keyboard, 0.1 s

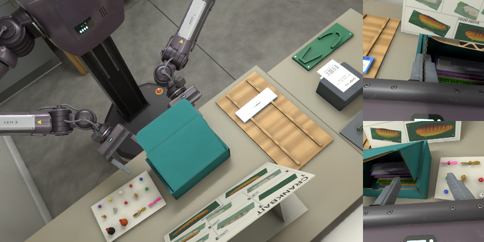R -315 951 348, 69 53 -50, -67 19 -72, 85. L -98 960 465, 57 39 -73, -77 -6 -63, 3. Base. Camera 1067, -16 88 44, 98 17 0

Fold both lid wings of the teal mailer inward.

R> a6 r1 s7 i2 q3 j1 L> z2
